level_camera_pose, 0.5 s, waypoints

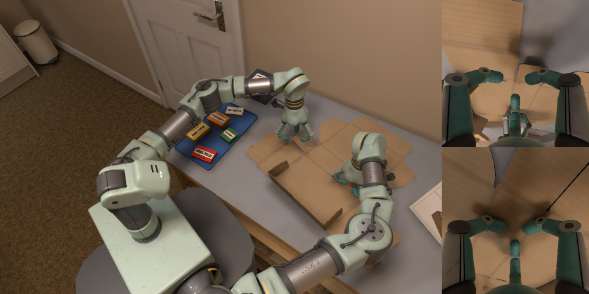R 311 980 535, -1 100 4, -81 2 -59, 31, tips 0 -26 129, 19 10 127, -21 11 129. L 149 917 717, 5 99 -14, 28 12 95, 42, tips 0 26 131, 27 -15 133, -26 -15 133. Base. Camera 978, -11 79 60, 99 14 0
R578745384499600504419502441031t500500500i500500500m500500500 L537729429505599486528512595042t500500500i500500500m500500500 B500500500

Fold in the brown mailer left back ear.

R577748383498600503420500441043t500496504i506504505m496503504 L537742433524594478541511591044t500503501i501500500m499500500 B500500501
